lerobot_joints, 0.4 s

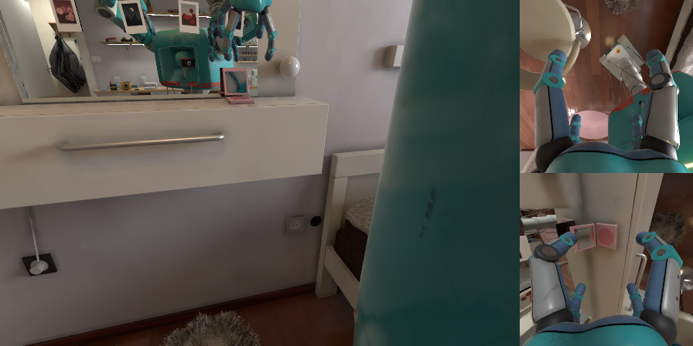R joints 84 104 -75 106 -103 79 113, 454 -578 304, 38 -39 -84, 7 92 -39, 103, tips 0 -58 123, 59 0 123, 0 58 123, -59 0 123. L joints 117 25 -63 82 -64 104 -2, 354 -31 395, 0 0 -100, 0 -100 0, 126, tips 0 73 123, 73 0 123, 0 -73 123, -73 0 123. Torso joints 469. Camera 123 -80 264, 46 -79 -40, -86 -51 0
{"right_j1.pos": 84.0, "right_j2.pos": 103.8, "right_j3.pos": -74.8, "right_j4.pos": 105.9, "right_j5.pos": -102.6, "right_j6.pos": 79.1, "right_j7.pos": 112.9, "right_grip.pos": 82, "right_thumb_x.pos": 0.0, "right_thumb_y.pos": -58.4, "right_thumb_z.pos": 123.3, "right_index_x.pos": 58.8, "right_index_y.pos": 0.0, "right_index_z.pos": 123.4, "right_middle_x.pos": 0.0, "right_middle_y.pos": 58.2, "right_middle_z.pos": 123.4, "right_ring_x.pos": -58.7, "right_ring_y.pos": 0.0, "right_ring_z.pos": 123.4, "left_j1.pos": 116.7, "left_j2.pos": 25.0, "left_j3.pos": -62.9, "left_j4.pos": 82.1, "left_j5.pos": -64.3, "left_j6.pos": 103.9, "left_j7.pos": -1.7, "left_grip.pos": 100, "left_thumb_x.pos": 0.0, "left_thumb_y.pos": 72.7, "left_thumb_z.pos": 123.1, "left_index_x.pos": 72.8, "left_index_y.pos": 0.0, "left_index_z.pos": 123.1, "left_middle_x.pos": 0.0, "left_middle_y.pos": -72.8, "left_middle_z.pos": 123.1, "left_ring_x.pos": -72.8, "left_ring_y.pos": 0.0, "left_ring_z.pos": 123.1, "t1.pos": 469.2}

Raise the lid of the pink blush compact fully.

{"done": true}
